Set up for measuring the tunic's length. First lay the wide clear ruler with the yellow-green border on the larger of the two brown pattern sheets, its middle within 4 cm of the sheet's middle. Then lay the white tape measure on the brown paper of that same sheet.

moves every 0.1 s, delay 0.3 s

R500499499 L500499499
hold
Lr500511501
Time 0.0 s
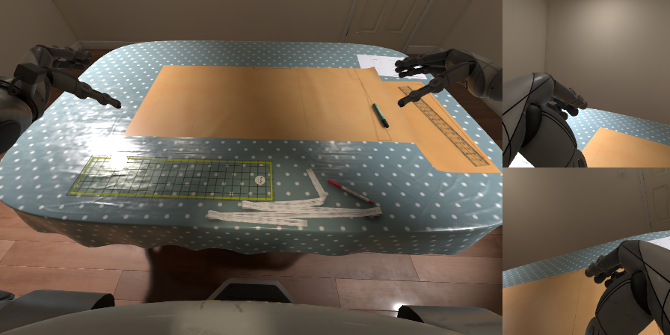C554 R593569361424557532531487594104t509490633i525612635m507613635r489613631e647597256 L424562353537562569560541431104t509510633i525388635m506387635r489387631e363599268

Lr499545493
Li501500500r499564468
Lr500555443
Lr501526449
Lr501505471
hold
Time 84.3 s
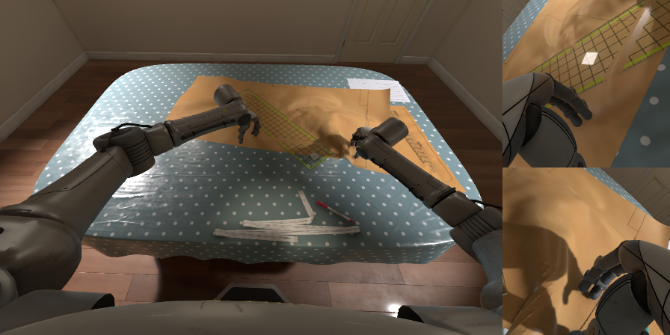C554 R615666394503600501521498598048t513518634i525583635m506583635r490543571e627609282 L502660407491599489434486427065t512490634i525409635m507409635r489456571e430594329

L499505498
L498502497
L496501496
L496501494
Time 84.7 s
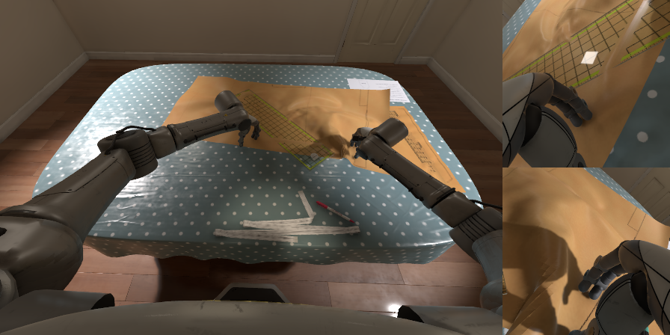C554 R615666394503600501521498598048t513519634i525583635m506583635r490543571e628609282 L502665407491599489434486427065t512490634i525409635m507409635r489456571e432596329

L495501493m500501500
L494501491500499500500i500502500
L493501490500498500500
L493501490499498500500t500499500m499502500
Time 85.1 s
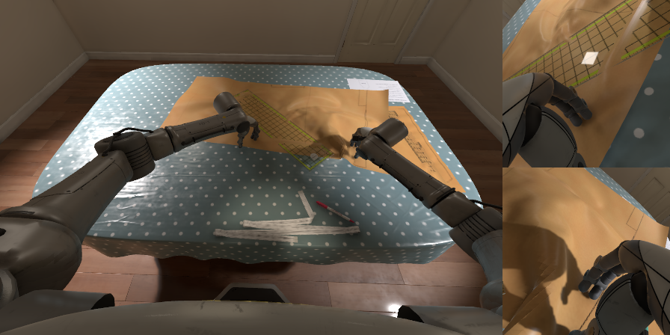C554 R615666394503600501521498598048t513519634i525583635m506583635r490543571e627609282 L501665406491599490434487426066t512490634i525408635m507408635r489456571e430597328

L493501491
L493501491499499501500
L493501490500498501500
L493501490i500499500
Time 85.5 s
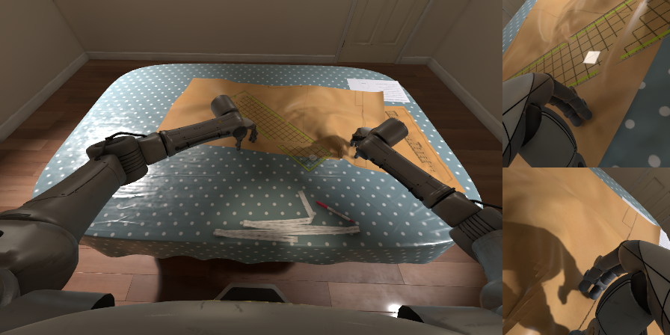C554 R615666394503600501521498598048t513519634i525583635m506583635r490543571e627609282 L499665402492599490435487425065t512490634i525409635m507408635r489456571e425598326

L493501491499498500500m501502500
L493501491
L493501490499498500500m501500500
L493501491i500504500m500499500
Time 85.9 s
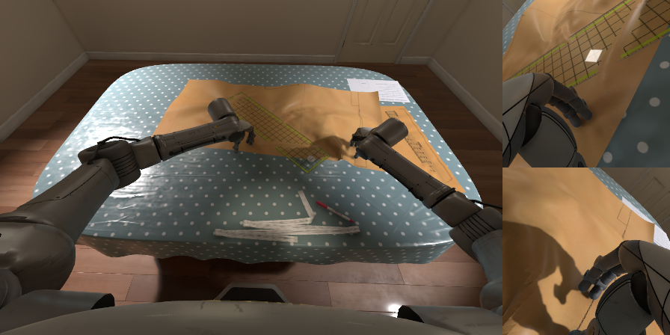C554 R615666394503600501521498598048t513519634i525583635m506583635r490543571e627609282 L496665399492599490437487424065t512489634i525408635m506409635r489456571e421600324

L493501491499499501500
L493501491499499501500i500505500
Rt501504500 L493501490499498500500
L493501490500498500500i500505501
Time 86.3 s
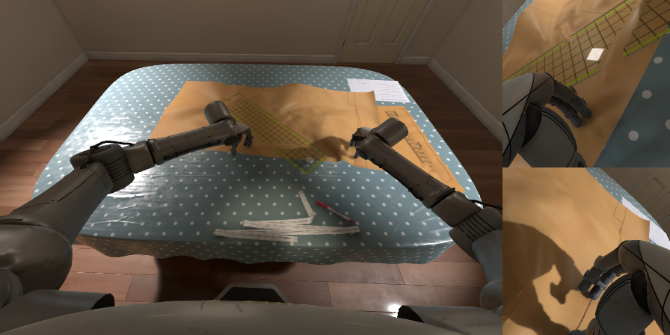C554 R615666394503600501521498598048t513519634i525583635m506583635r490543571e627609282 L493665395492599490439487422065t512489634i526406635m507409635r489456571e416601322

L493501491500498501500i500504501
L494501491i500499500
L494501491499499501500
L493501490499498500500
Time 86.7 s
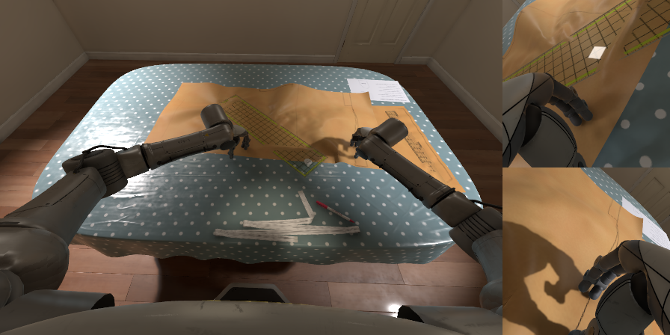C554 R615666394503600501521498598048t513519634i525583635m506583635r490543571e628609282 L491665392493599490441487420064t512489634i526410636m507407635r489456571e413602320

Rt501503500 L493501491499498500500i500503500
L493501491
L494501491499499501500i499505500
L495501493
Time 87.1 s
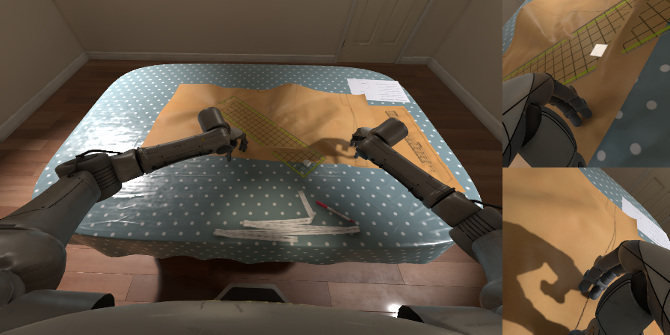C554 R615666394503600501521498598047t513519634i525583635m506583635r490543571e627609282 L489665388493599489443487419066t512489634i526406635m507409635r489456571e409604318

L496501495i499505500
L497501497500499500500
Li501500500m500502500
Li501498500
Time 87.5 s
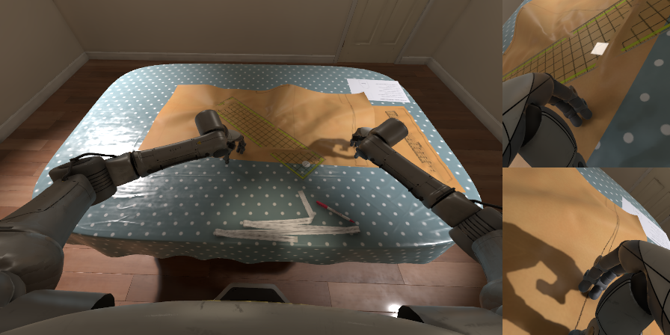C554 R615666394503600501521498598047t513519634i525583635m506583635r490543571e627609282 L487665385493599489444487418065t512489634i525409635m507408635r489456571e407604316

Rt500502500 L499501499499500501500m500504500
hold
Li500499500
Lm499505501
hold
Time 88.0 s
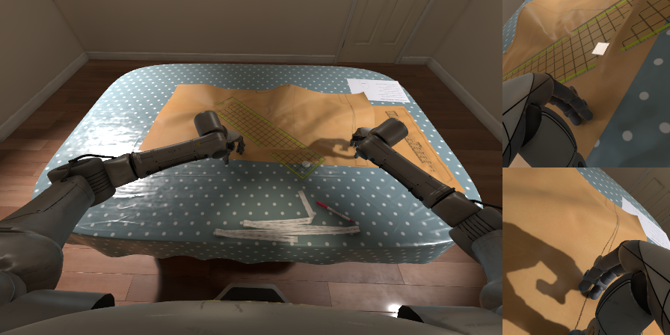C554 R615666394503600501521498598048t513519634i525583635m506583635r490543571e627609282 L487665385493599489444487418065t512489634i526410635m507407635r489456571e406605315

hold
Lm499505500
hold
hold
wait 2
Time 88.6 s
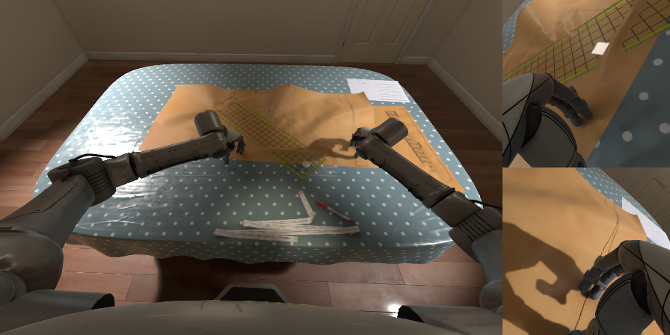C554 R615666394503600501521498598048t513519634i525583635m506583635r490543571e627609282 L487665385493599489444487418064t512489634i526409635m507408636r489456571e406605315

hold
Lm500504499
hold
Rt500501500
Lm500498500
Lm500497501
hold
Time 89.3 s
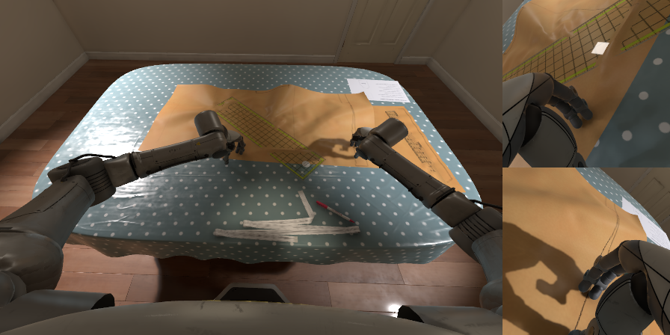C554 R615666394503600501521498598048t513519634i525583635m506583635r490543571e627609282 L487665385493599489444487418063t512489634i526409635m506412635r489456571e406605315

L499500500i499501500m500498500
L499498500m501500500
L499495500t501497500i499505500m500504500
L500490499t501494500i500508500m500508500e499493505
L502485500t502491500i500510500m500511500
L503483501t502489500i500511500m500511500
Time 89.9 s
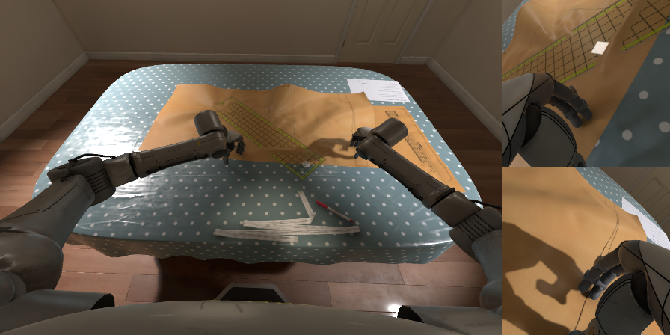C554 R615666394503600501521498598048t513519634i525583635m506583635r490543571e628609282 L486665385492599489444486418063t512489634i525409635m507410635r489456571e406604315

L506486503501499499500t502490500i500511500m500511500
L510492504t502490500i500510500m500505500
L513497505501499499500t501495500i500504500m500505500
L515500506502499499500t501497500i500503500m500503500
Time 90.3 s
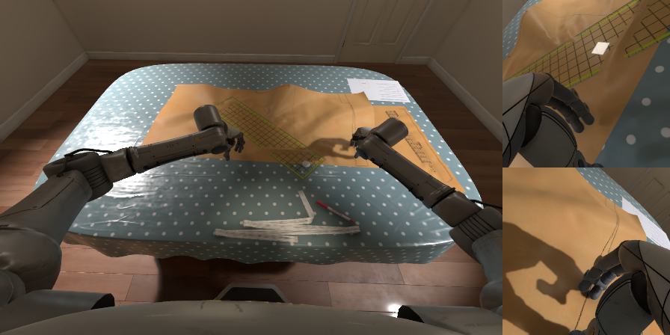C554 R615666394503600501521498598048t513519634i525583635m506583635r490543571e628609282 L487659385492599489444487418041t514479634i525421635m507422635r489456571e406601317

L515501507502498499500t500500499i500501500m500501500
L515500507502498499500t501491498i500505499m500504498r500500499
L515500506502499499500t500499500i500501500m500501500r500500501
L515500506503499498500t500498500i500501500m500502500r499500500
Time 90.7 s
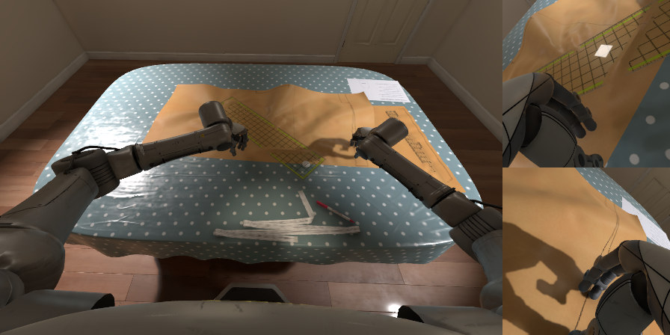C554 R615666394503600501521498598048t513519634i525583635m506583635r490543571e628609282 L492658387494599490446489417028t515472634i525428635m507428635r489456571e409602319

L515501506503498498500t500491498i499505499m500505499r500500498
L515501506502498499500t500499500i500501500m500501500r500501500
L514500507502499499500t500502501i500498501m500498501r500500501
L514501506502499499500i501496501m500496501
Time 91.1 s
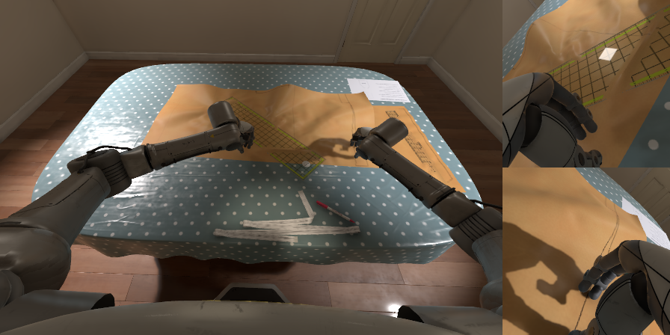C554 R615666394503600501521498598048t513519634i525583635m506583635r490543571e628609282 L500658391497600494448493415022t515469634i525431635m507430635r489456571e417604320

L512503505502499499500
L509504503502499499500
L504505501
L501505500
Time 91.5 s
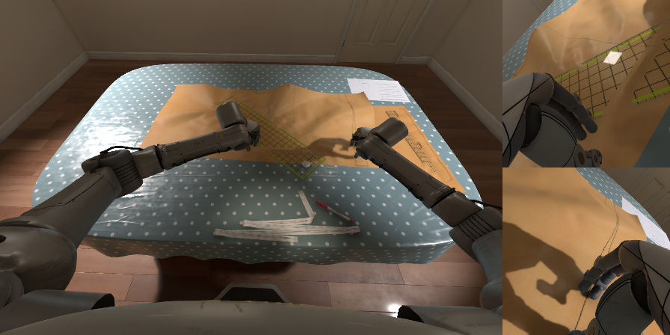C554 R615666394503600501521498598048t513519634i525583635m506583635r490543571e627609282 L505659394498600495449495414021t516468634i525430636m507430635r489457571e422605321

L500503500
hold
L499500499
hold
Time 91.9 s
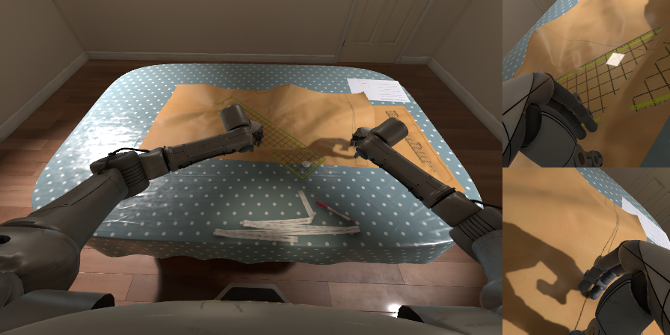C554 R615666394503600501521498598048t513519634i525583635m506583635r490543571e627609282 L508661395498600497450497414023t515469634i526430635m507430635r489457572e425606321

hold
L499500500500499500500
Rt500501500 L497501501501497499500
L495502503502495499500
L493503504504494499500
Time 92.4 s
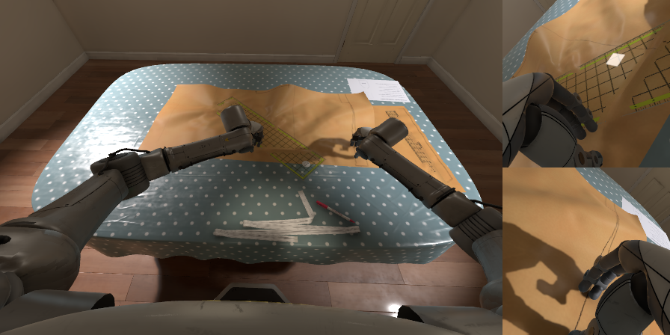C554 R615666394503600501521498598048t513519634i525583635m506583635r490543571e627609282 L508661395499600497450497414023t515469634i526430635m507430635r489457572e425607321

L494504504503494498500
L496506502502496499500
L497506501501498500500
L499505500501499500500e501500500
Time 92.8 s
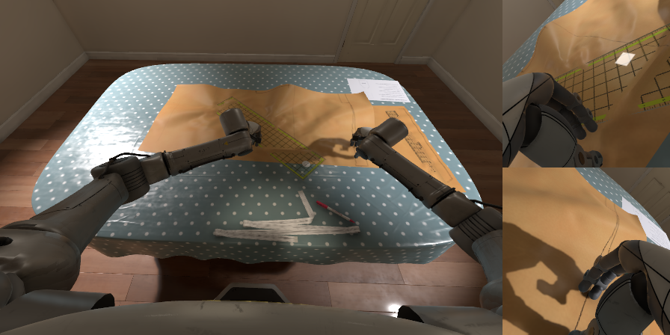C554 R615666394503600501521498598048t513519634i525583635m506583635r490543571e627609282 L506662396500600501456501410023t515469634i526430635m507430635r489457572e424609319

L500505500
L499505500
L499504499
L499503499
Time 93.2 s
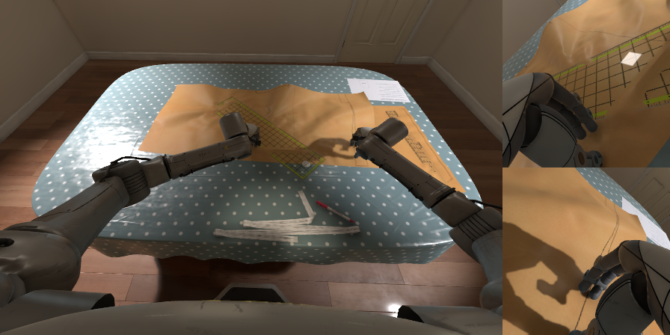C554 R615666394503600501521498598048t513519634i525583635m506583635r490543571e627609282 L506665397501600502459502409023t515469634i526430635m507430635r489457572e425610318

hold
Lt500501500
hold
hold
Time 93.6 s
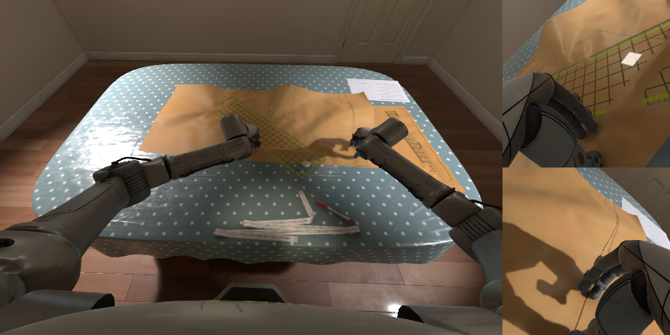C554 R615666394503600502521498598048t513519634i525583635m506583635r490543571e627609282 L506666397501600502459502409023t515469634i526430635m507430635r489457572e425611318

Lt500502500i500499500m500499500
L500503500t499504500i500498500m500498500
L501503501t499504501
L501503501t499506501i500496500m500496500
L501503501i500497500m500498500
L501503501t499507500i500496500m500496500
L501503501t499505500i500499500m500499500
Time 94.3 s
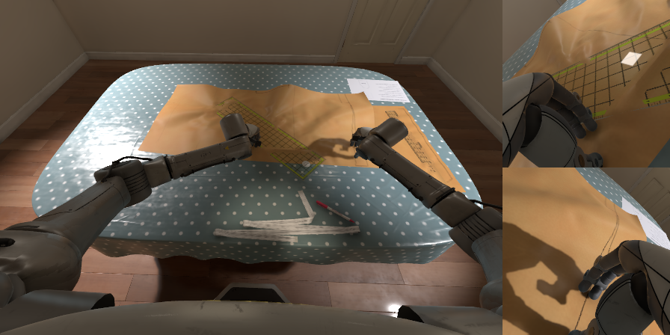C554 R615666394503600502521498598048t513519634i525583635m506583635r490543571e627609282 L506666398501600502459502409027t515471634i526428635m507428635r489457572e425611318

Rt500500501 L500503501t499508500i500496500m500496500
L500503501t499506500i500496500m500498500
L501503501t499509500i500492500m500495500
L501503501t499507501m500498500
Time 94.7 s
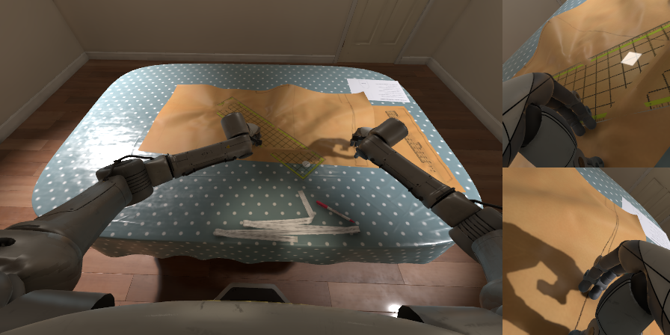C554 R615666394503600501521498598048t513519634i525583635m506583635r490543571e627609282 L507666399501600502459502409034t514476634i526426635m507424635r489457572e426610319

L500503501t498509501i500489501m500495500
L500503501t499507501m500498500
L500503501t498510500i500487501m500495500
Rt500499499 L501503502t499508500i501488501m500499500
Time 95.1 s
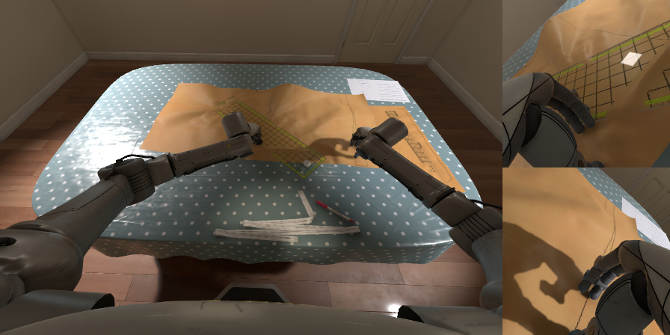C554 R615666394503600501521498598048t513519635i525583635m506583635r490543571e627609282 L507666400501600502459502409043t513480634i525422635m507420635r489457572e428610319

Lt498511499i501483500m500496500
L501503502t499507500i501484501m500499500
L501503502t499507500i501484500m500496500
L501503501t499507500i501486499m500495500
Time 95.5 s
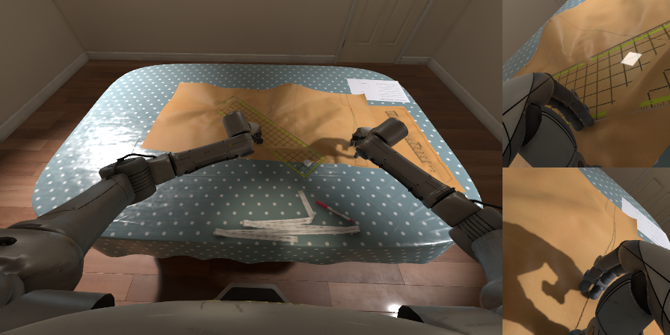C554 R615666394503600502521498598048t513519634i525583635m506583635r490543571e627609282 L508666401501600502459502409052t513486634i525419635m507416635r489457572e428610320

Li502485499
L500503500i502484499
Rt500500501 Lt499506500
Lt500503500
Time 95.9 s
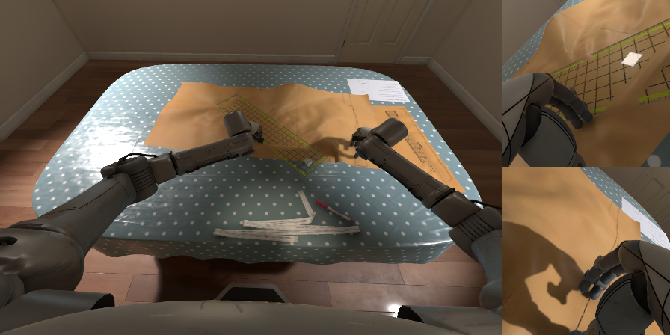C554 R615666394503600502521498598048t513519633i525583635m506583635r490543571e627609282 L508666402501600502459502409062t512490634i525412635m507411635r489457572e429609320

Lt500502500i501493500
Lt500501500i501494500
Lt500501500i501496500
Lt500499500i501497500
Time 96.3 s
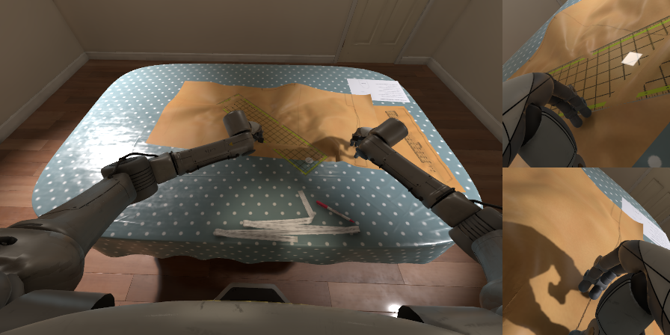C554 R615666394503600502521498598048t513519634i525583635m506583635r490543571e627609282 L508666402501600502459502409069t512492634i526404635m507410635r489457572e429609320

Li501498500
Rt500499500 Lt500498500i501499500
Lt500497500i501500500
Lt501496500i500501500
Lt501495500i500502500
Rt500499501 Lt500497501i500499500m500501500
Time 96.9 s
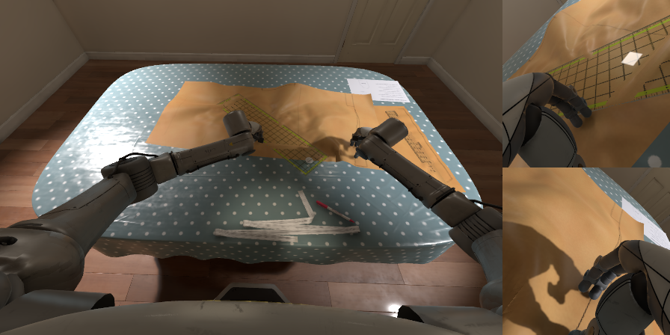C554 R615666394503600502521498598048t513519634i525583635m506583635r490543571e627609282 L508666402501600502459502409069t512492634i526404635m507410635r489457572e429609320

Lt501486500i499506500m500506499r500500498
Lt502475498i499511500m500511498r500500497
Lt502467495i498515499m499514497r500500497
Rt500499500 Lt500502500i500501500m500495501r500500501
